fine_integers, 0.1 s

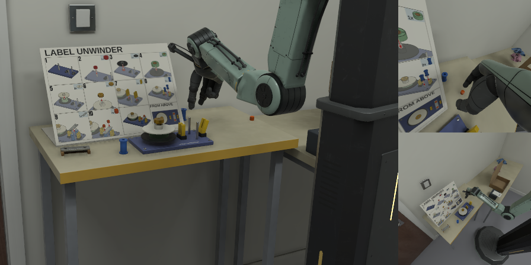R 611 -110 945, 27 10 -96, 37 -93 1, 23, tips 19 27 148, 20 86 150, 8 52 89, -13 48 80. Base. Camera -688 893 1372, 75 -59 -31, -61 -79 4
61139,-10980,94517,-30089,-5819,-4408,2292,1901,2700,14837,1974,8594,14993,756,5210,8916,-1335,4843,7961,0,0,0

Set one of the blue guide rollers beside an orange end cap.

64846,-12972,93513,-28795,-9321,-4354,2246,1914,2695,14839,1964,8561,14985,742,5243,8944,-1334,4843,7971,-6,0,1
